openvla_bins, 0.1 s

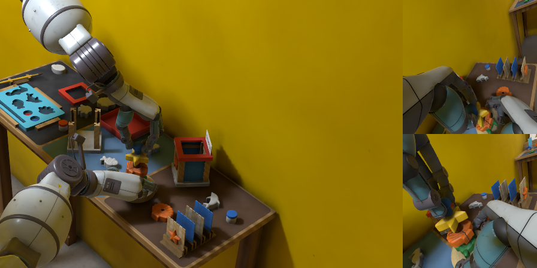R -170 129 1756, 20 7 98, 94 28 -21, 50, tips 25 9 154, 24 104 155, 9 55 86. L -158 24 1692, -10 81 57, -99 -2 -14, 17, tips 20 -36 153, 34 -74 155, 9 -74 154. Base. Camera 1166, 10 -81 -58

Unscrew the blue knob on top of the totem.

128 128 128 128 128 128 74 128 128 128 128 128 128 128 128 128 128 128 128 131 101 108 6 128 128 128 128 128 128 128 128 128 128 128 128
